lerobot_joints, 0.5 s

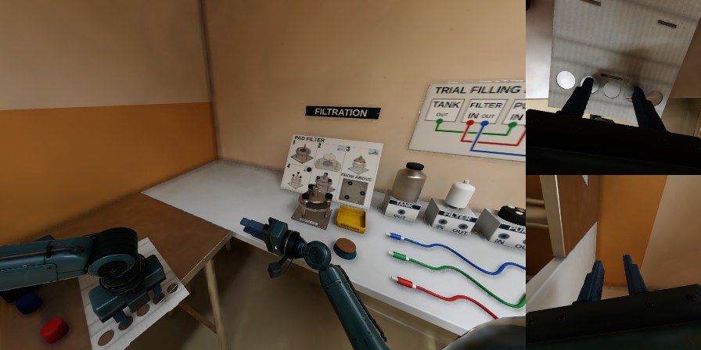R joints 6 12 -4 115 67 -43 26, 523 -108 108, 73 68 1, -24 25 94, 30. L joints 103 39 -114 115 80 -74 -71, 435 164 19, 18 11 -98, 52 -85 0, 58. Torso joints 357. Base. Camera 117 -28 459, 87 -28 -41, -31 -95 0
{"right_j1.pos": 6.4, "right_j2.pos": 11.8, "right_j3.pos": -4.1, "right_j4.pos": 115.0, "right_j5.pos": 67.0, "right_j6.pos": -43.0, "right_j7.pos": 26.3, "right_grip.pos": 27, "left_j1.pos": 102.6, "left_j2.pos": 38.8, "left_j3.pos": -114.5, "left_j4.pos": 115.3, "left_j5.pos": 79.6, "left_j6.pos": -74.4, "left_j7.pos": -70.9, "left_grip.pos": 53, "t1.pos": 357.2, "forward.pos": 0.0, "left.pos": 0.0, "turn_left.pos": 0.0}

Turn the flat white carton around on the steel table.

{"right_j1.pos": 6.4, "right_j2.pos": 11.9, "right_j3.pos": -4.1, "right_j4.pos": 115.0, "right_j5.pos": 67.0, "right_j6.pos": -42.9, "right_j7.pos": 26.2, "right_grip.pos": 27, "left_j1.pos": 100.3, "left_j2.pos": 39.9, "left_j3.pos": -112.7, "left_j4.pos": 111.8, "left_j5.pos": 86.4, "left_j6.pos": -73.0, "left_j7.pos": -77.1, "left_grip.pos": 53, "t1.pos": 357.1, "forward.pos": -0.1, "left.pos": 0.0, "turn_left.pos": 0.0}
